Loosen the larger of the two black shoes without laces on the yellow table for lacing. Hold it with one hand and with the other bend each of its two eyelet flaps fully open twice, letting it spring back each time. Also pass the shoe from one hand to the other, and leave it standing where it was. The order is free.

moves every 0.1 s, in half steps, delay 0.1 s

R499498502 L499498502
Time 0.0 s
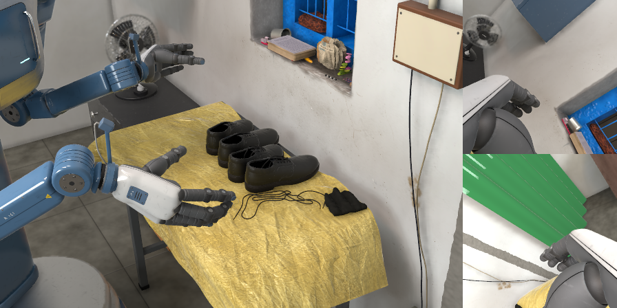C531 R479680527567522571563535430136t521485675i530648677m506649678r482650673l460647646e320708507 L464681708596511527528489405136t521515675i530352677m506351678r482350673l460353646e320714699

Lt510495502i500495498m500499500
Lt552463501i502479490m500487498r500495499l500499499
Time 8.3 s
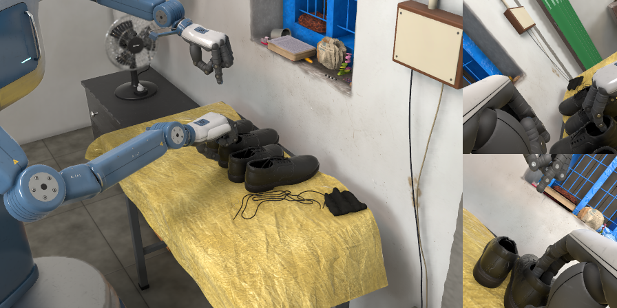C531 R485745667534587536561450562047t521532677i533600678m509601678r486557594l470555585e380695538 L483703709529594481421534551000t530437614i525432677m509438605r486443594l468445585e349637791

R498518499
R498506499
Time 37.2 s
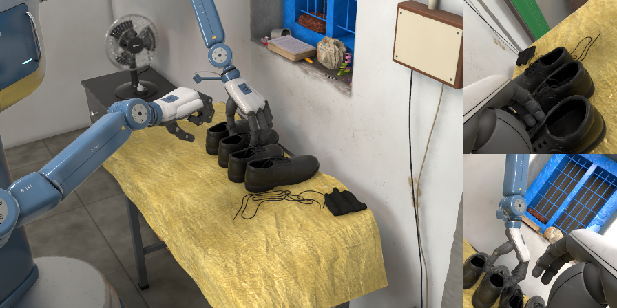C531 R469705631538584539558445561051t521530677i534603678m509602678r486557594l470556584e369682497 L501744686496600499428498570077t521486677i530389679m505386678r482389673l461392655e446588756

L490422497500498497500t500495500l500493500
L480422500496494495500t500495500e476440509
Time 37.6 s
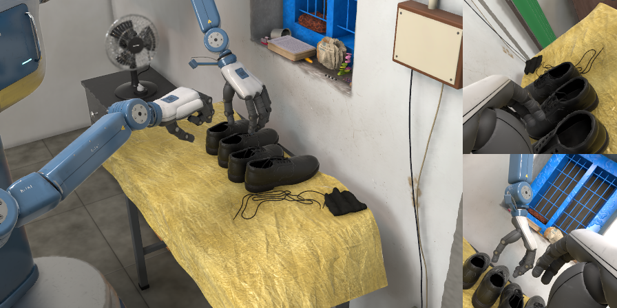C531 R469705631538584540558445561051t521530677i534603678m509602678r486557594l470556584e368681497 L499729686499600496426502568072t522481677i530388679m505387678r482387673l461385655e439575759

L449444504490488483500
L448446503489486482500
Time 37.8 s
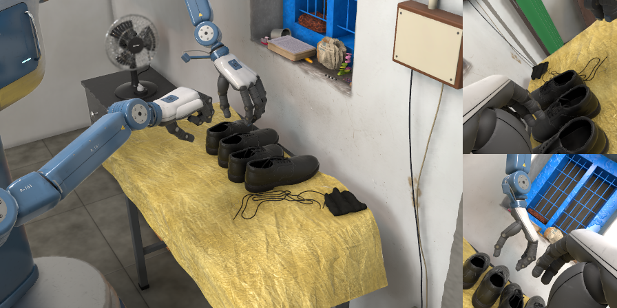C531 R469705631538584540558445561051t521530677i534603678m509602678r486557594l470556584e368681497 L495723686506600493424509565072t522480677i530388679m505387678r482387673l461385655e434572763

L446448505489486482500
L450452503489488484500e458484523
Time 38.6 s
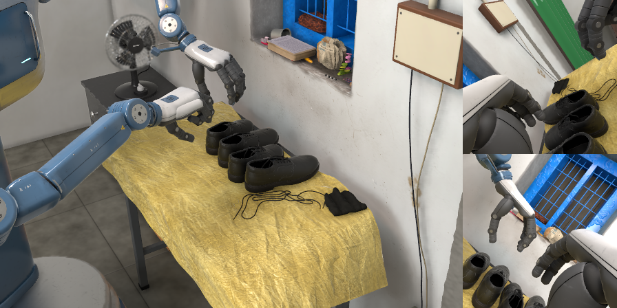C531 R469705631538584539558445561051t521530677i534603678m509602678r486557594l470556584e368681497 L484710687523596485420528553071t522480677i530388679m505387678r482387673l461385655e423568769

hold
hold
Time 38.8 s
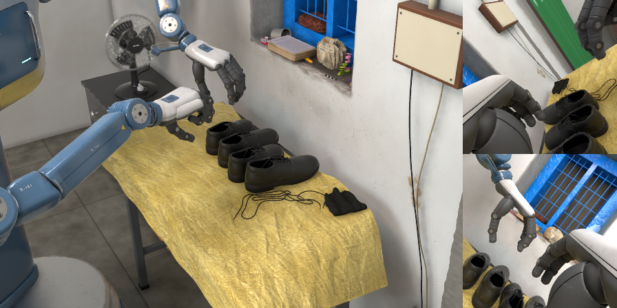C531 R469705631538584539558445561051t521530677i534603678m509602678r486557594l470556584e369681497 L484710687523596485420528553071t522480677i530388679m505387678r482387673l461385655e423567769

hold
hold
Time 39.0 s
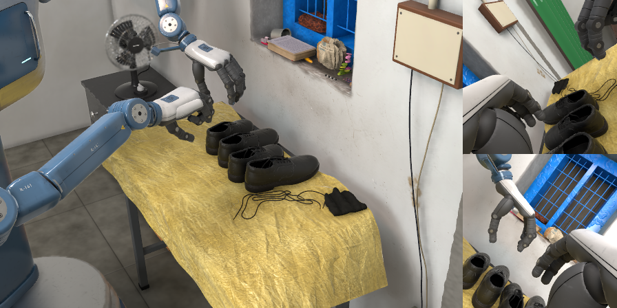C531 R469705631538584539558445561051t521530677i534603678m509602678r486557594l470556584e368681497 L484710687523596485420528553071t522480677i530388679m505387678r482387673l461385655e423567769

hold
hold
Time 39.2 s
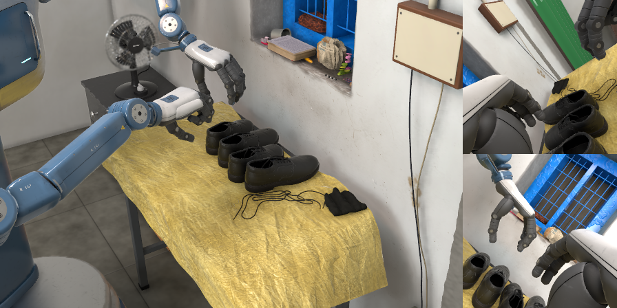C531 R469705631538584539558445561051t521530677i534603678m509602678r486557594l470556584e368681497 L484710687523596485420528553071t522480677i530388679m505387678r482387673l461385655e423567769

hold
hold
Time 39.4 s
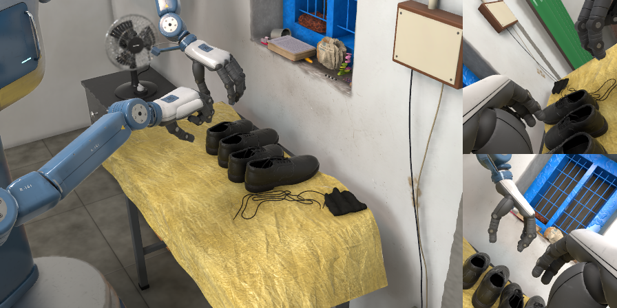C531 R469705631538584539558445561051t521530677i534603678m509602678r486557594l470556584e368681497 L484710687523596485420528553071t522480677i530388679m505387678r482387673l461385655e423567769

done
